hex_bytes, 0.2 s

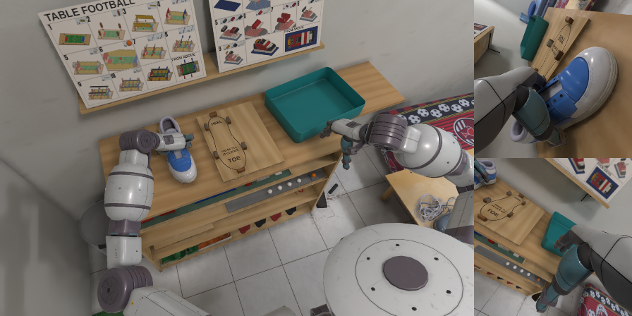R 347 861 596, 0 100 0, -37 0 93, 119, tips 21 -14 152, 30 130 154, 6 130 155. L -256 999 697, -18 89 43, -92 -1 -38, 100, tips 22 2 153, 30 -118 155, 6 -119 154. Base. Camera 1826, 0 84 54, 100 0 0

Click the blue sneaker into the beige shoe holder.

8008008008008008000008008008008008008008008008008008008008008008003BD7F67BE8017FF82E801801834800800800800
